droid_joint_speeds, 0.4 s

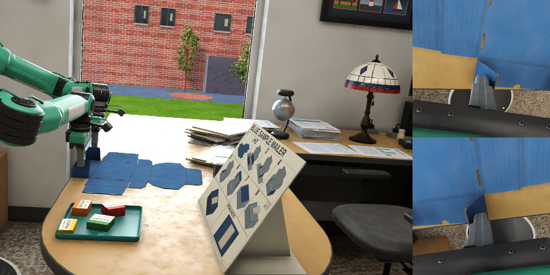R joints 71 37 -85 114 -106 81 -97, 497 -89 54, 2 16 -99, -13 -98 -16, 0. L joints 60 37 -70 108 72 -91 59, 527 115 52, -2 -15 -99, -13 -98 15, 0. Torso joints 551. Base. Camera 628 -1559 502, 19 96 -22, 98 -17 9

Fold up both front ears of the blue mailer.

[-0.16, -0.03, 0.00, -0.08, -0.11, -0.26, -0.05, 1.00, -0.16, -0.04, 0.01, -0.07, -0.05, 0.23, -0.06, 1.00, 0.000, 0.000, 0.000, 0.000]
